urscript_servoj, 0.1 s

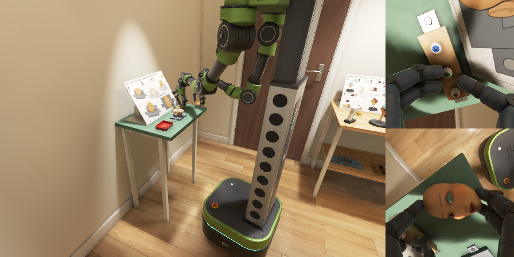R joints -8 3 110 -18 -77 -153, 533 -190 847, -1 0 -100, -94 34 1, 71, tips 0 -45 145, 12 44 147, -12 43 147. L joints -33 38 54 -14 -53 -158, 658 -125 819, 0 0 -100, 96 -26 0, 17, tips 0 18 129, 12 -16 131, -12 -17 130. Torso joints 604. Base. Camera -299 1049 1381, 52 -72 -46, -81 -59 1
servoj([-0.1441, 0.0583, 1.9136, -0.3188, -1.3520, -2.6769]) # right
rq_move(112) # right
set_thumb([0.000, -0.045, 0.145]) # right
set_index([0.012, 0.044, 0.147]) # right
set_middle([-0.012, 0.043, 0.147]) # right
servoj([-0.5703, 0.6593, 0.9384, -0.2389, -0.9337, -2.7612]) # left
rq_move(220) # left
set_thumb([0.000, 0.018, 0.129]) # left
set_index([0.012, -0.016, 0.131]) # left
set_middle([-0.012, -0.017, 0.130]) # left
set_torso([0.604])
set_base([0.000, 0.000, 0.0000])

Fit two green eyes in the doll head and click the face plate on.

rq_move(141) # right
set_thumb([0.000, -0.019, 0.140]) # right
set_index([0.012, 0.022, 0.144]) # right
set_middle([-0.012, 0.022, 0.144]) # right
servoj([-0.5707, 0.6605, 0.9211, -0.2426, -0.9159, -2.7553]) # left
set_index([0.012, -0.017, 0.131]) # left
set_base([0.000, 0.000, -0.0002])
